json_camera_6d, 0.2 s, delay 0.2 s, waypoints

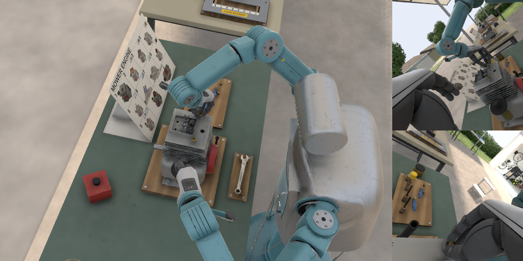R 12 -61 1467, -9 58 81, 75 -49 44, 5, tips 16 37 124, 22 55 126, 4 57 125. L -29 151 1176, -16 27 95, 19 95 -24, 82, tips 15 2 125, 21 -96 126, 4 -96 125. Base. Camera 2169, 9 -58 -81
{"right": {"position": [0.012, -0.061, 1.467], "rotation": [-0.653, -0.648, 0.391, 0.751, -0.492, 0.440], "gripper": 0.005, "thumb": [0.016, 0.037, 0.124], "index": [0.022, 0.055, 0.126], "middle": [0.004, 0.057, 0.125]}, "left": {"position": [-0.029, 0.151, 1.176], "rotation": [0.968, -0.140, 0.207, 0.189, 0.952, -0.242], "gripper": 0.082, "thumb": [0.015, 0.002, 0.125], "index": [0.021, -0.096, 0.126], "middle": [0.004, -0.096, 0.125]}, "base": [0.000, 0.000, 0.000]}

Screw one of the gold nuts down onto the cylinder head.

{"right": {"position": [0.012, -0.063, 1.465], "rotation": [-0.837, -0.485, 0.253, 0.539, -0.653, 0.532], "gripper": 0.009, "thumb": [0.015, 0.034, 0.124], "index": [0.022, 0.058, 0.125], "middle": [0.004, 0.059, 0.126]}, "left": {"position": [-0.029, 0.151, 1.177], "rotation": [0.969, -0.139, 0.202, 0.187, 0.952, -0.243], "gripper": 0.082, "thumb": [0.015, 0.002, 0.125], "index": [0.021, -0.096, 0.126], "middle": [0.004, -0.096, 0.125]}, "base": [0.000, 0.000, 0.000]}
